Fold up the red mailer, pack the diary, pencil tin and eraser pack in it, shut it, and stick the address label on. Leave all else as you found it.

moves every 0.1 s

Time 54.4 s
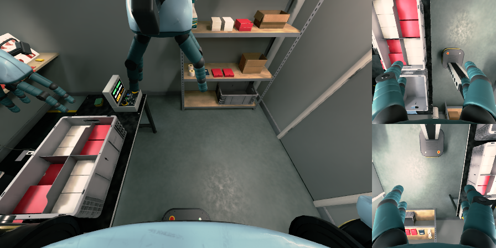C552 R490532305500600499400500500112t519434631i519566631m481566631r481434631e560495277 L398557314500600500600500500112t519566631i519434631m481434631r481566631e379518240 E500552

B543501504
B541501503
B539501503
B536501503
B534501503
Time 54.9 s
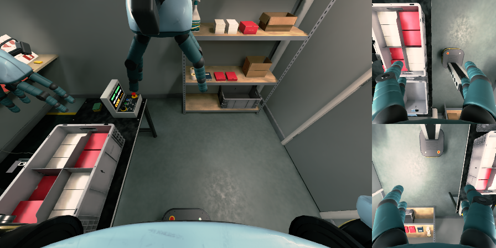C552 R490532305500600499400500500112t519434631i519566631m481566631r481434631e560495277 L398557314500600500600500500112t519566631i519434631m481434631r481566631e379518240 E500552

B532501502
B530501502
B527501502
B525501503
B523501502
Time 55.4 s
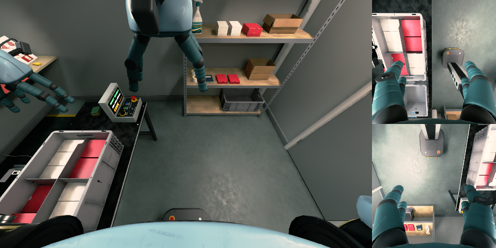C552 R490532305500600499400500500112t519434631i519566631m481566631r481434631e560495279 L398557314500600500600500500112t519566631i519434631m481434631r481566631e379518242 E500552

B521501502
B518500501
B515500501
B512500501
B510501501
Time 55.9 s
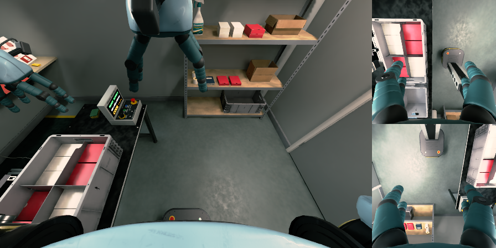C552 R490532305500600499400500500112t519434631i519566631m481566631r481434631e560495278 L398557314500600500600500500112t519566631i519434631m481434631r481566631e379518241 E500552

B507500501
B505500500
hold
B502500501
B504498503
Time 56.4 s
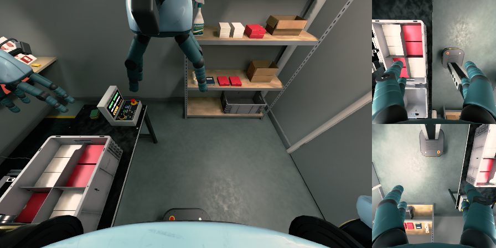C552 R490532305500600499400500500112t519434631i519566631m481566631r481434631e560495279 L398557315500600500600500500112t519566631i519434631m481434631r481566631e379518242 E500552

B507496505
B511494507
B515492510
B519490512
B522489514
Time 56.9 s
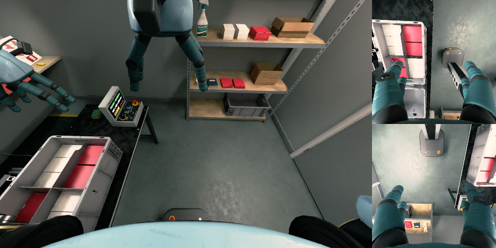C552 R490532306500600499400500500112t519434631i519566631m481566631r481434631e560495279 L398557315500600500600500500112t519566631i519434631m481434631r481566631e379518242 E500552

B525487516
B528486518
B531484520
B534483522
B538481525
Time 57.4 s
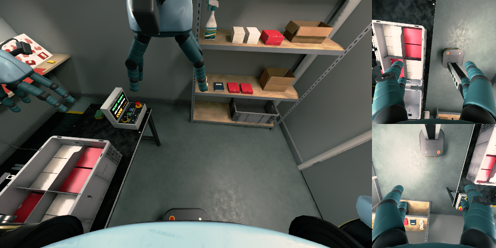C552 R490532306500600499400500500112t519434631i519566631m481566631r481434631e560495278 L398557315500600500600500500112t519566631i519434631m481434631r481566631e378518242 E500552

B541480526
B543478528
B545477529
B548476531
B551475533
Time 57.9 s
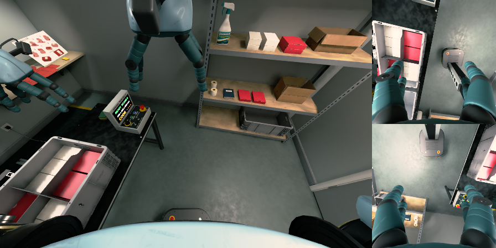C552 R490532306500600499400500500112t519434631i519566631m481566631r481434631e560495280 L398557315500600500600500500112t519566631i519434631m481434631r481566631e379518243 E500552

B553474534
B555473535
B557473536
B558472537
B559471538
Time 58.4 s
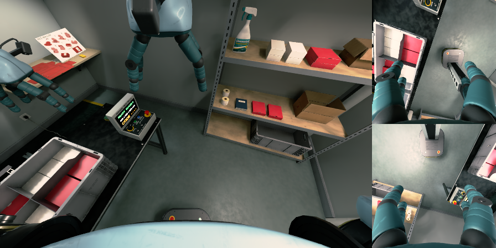C552 R490532306500600499400500500112t519434631i519566631m481566631r481434631e559495276 L398557315500600500600500500112t519566631i519434631m481434631r481566631e377518241 E500552

B561470539
B562470540
B562470540
B563470540
B564469541
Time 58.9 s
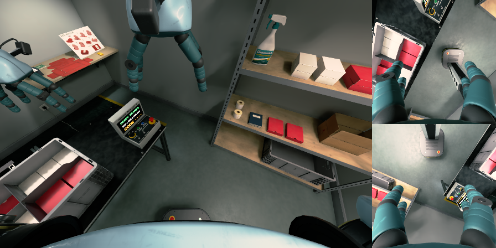C552 R490532306500600499400500500112t519434631i519566631m481566631r481434631e559495276 L398557315500600500600500500112t519566631i519434631m481434631r481566631e377518241 E500552

B564469541
B564469541
B564469541
B563469541
B562470540
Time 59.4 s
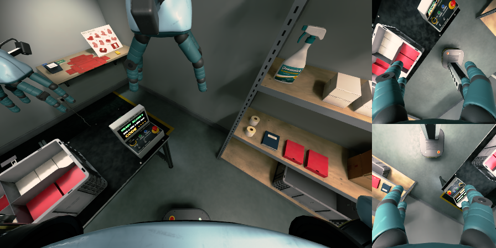C552 R490532305500600499400500500112t519434631i519566631m481566631r481434631e559495276 L398557315500600500600500500112t519566631i519434631m481434631r481566631e377518241 E500552

B562470539
B561471539
B559471538
B558472537
B556472536
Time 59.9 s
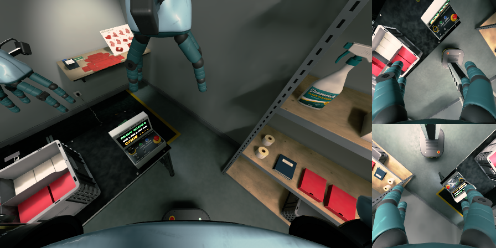C552 R490532305500600499400500500112t519434631i519566631m481566631r481434631e559495276 L398557315500600500600500500112t519566631i519434631m481434631r481566631e377518241 E500552

B555473535
B552474534
B550476532
B548477531
B546477529
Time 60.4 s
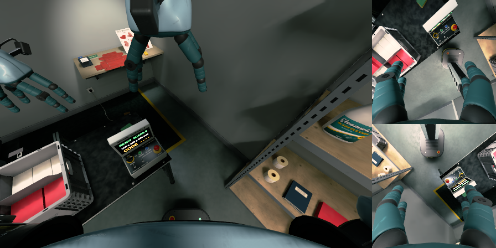C552 R490532305500600499400500500112t519434631i519566631m481566631r481434631e559495276 L398557315500600500600500500112t519566631i519434631m481434631r481566631e377518241 E500552

B543478528
B540480526
B537481524
B534483522
B532484520
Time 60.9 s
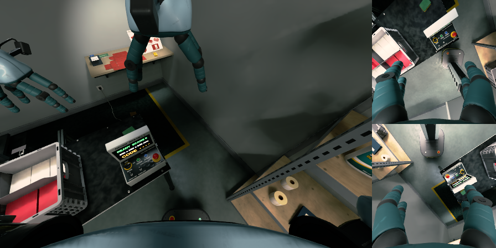C552 R490532305500600499400500500112t519434631i519566631m481566631r481434631e559495277 L398557314500600500600500500112t519566631i519434631m481434631r481566631e378518241 E500552

B528486518
B525487516
B521489514
B518491512
B514493509
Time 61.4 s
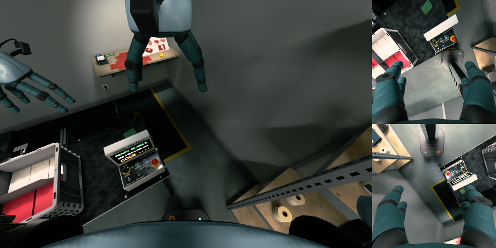C552 R490532305500600499400500500112t519434631i519566631m481566631r481434631e560495278 L398557314500600500600500500112t519566631i519434631m481434631r481566631e378518241 E500552

B511494507
B507496505
B504498503
hold
hold
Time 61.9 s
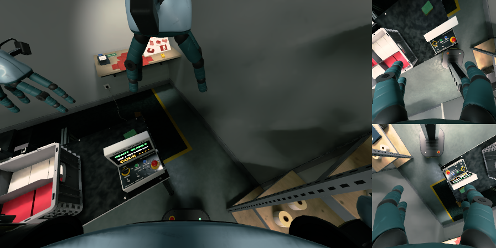C552 R490532305500600499400500500112t519434631i519566631m481566631r481434631e560495279 L398557314500600500600500500112t519566631i519434631m481434631r481566631e379518242 E500552

hold
hold
hold
B501499502
B506493511
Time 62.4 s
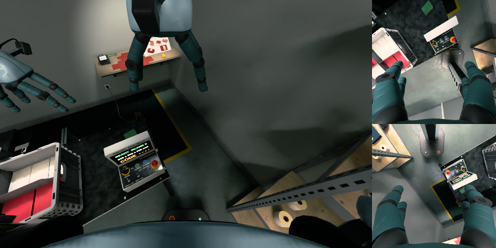C552 R490532305500600499400500500112t519434631i519566631m481566631r481434631e560495280 L398557315500600500600500500112t519566631i519434631m481434631r481566631e379518243 E500552

B516483527
B527472545
B536464558
B540460566
B541459567
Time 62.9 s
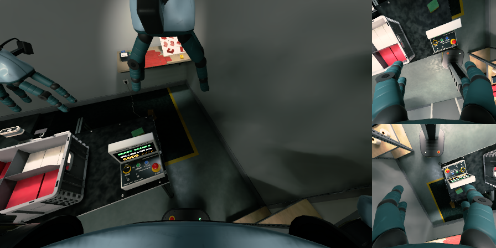C552 R491532306499600499400499500112t519434631i519566631m481566631r481434631e560495277 L399556315500600500600500500112t519566631i519434631m481434631r481566631e377517244 E500552

B538462562
B531469550
B521479535
B510490517
B505496504
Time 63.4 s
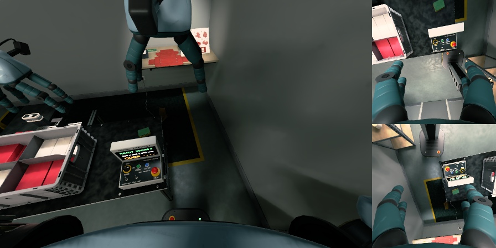C552 R490532304500600499400500500112t519434631i519566631m481566631r481434631e559494278 L398557314500600500600500500112t519566631i519434631m481434631r481566631e378518240 E500552

B508496498
B516491499
B525486500
B532481499
B538478499
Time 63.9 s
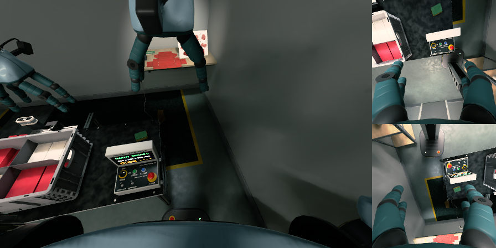C551 R491532306500600499400500500112t519434631i519566631m481566631r481434631e560495279 L399557315500600500600500500112t519566631i519434631m481434631r481566631e379517241 E500552

B543475499
B548473500
B552470499
B554469499
B555468499
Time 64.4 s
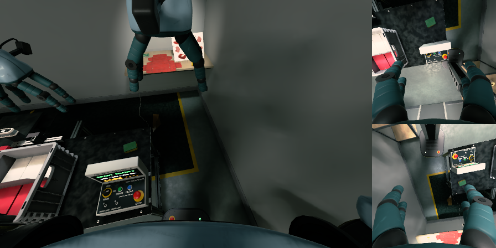C552 R490532306500600499400500500112t519434631i519566631m481566631r481434631e559495278 L398557315500600500600500500112t519566631i519434631m481434631r481566631e378518240 E500552

B555468499
B555469499
B553470499
B550472500
B545474500
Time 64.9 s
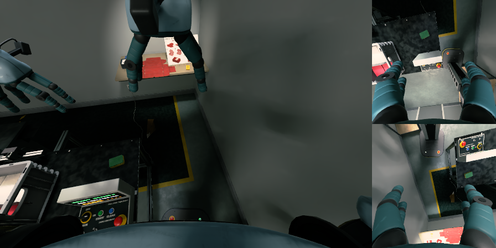C552 R490532305500600499400500500112t519434631i519566631m481566631r481434631e558495276 L398557314500600500600500500112t519566631i519434631m481434631r481566631e377518239 E500552

B540477500
B535480499
B529483499
B521487500
B514492500
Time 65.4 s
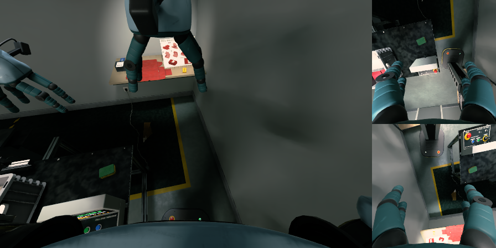C552 R490532305500600499400500500112t519434631i519566631m481566631r481434631e559494277 L398557314500600500600500500112t519566631i519434631m481434631r481566631e377518240 E500552

hold
B505500500
B509500502
B517500503
B524500504
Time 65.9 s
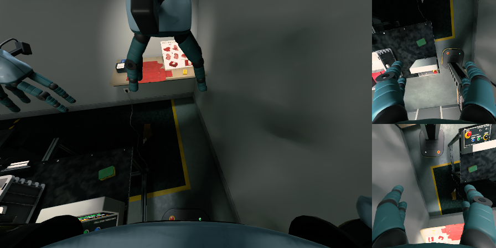C551 R490531306500600500400500500112t519434631i519566631m481566631r481434631e561495281 L398557315500600500600500500112t519566631i519434631m481434631r481566631e380518244 E500552

B531501505
B538500507
B544500508
B548501508
B552501508
